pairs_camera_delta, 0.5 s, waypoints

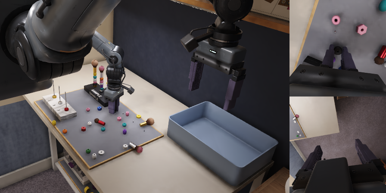R 153 -6 656, -7 87 49, 62 43 -66, 94. L -154 66 1417, -8 87 49, -52 38 -76, 23. Base. Camera 792, 7 -87 -49

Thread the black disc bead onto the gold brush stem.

R: position x=+0 y=+0 z=+0 | L: position x=-32 y=-78 z=-35 rotation rx=+0.3 ry=-1.2 rz=-0.9 grip=-3 | base forward=+0 left=+0 turn_left=+0.0
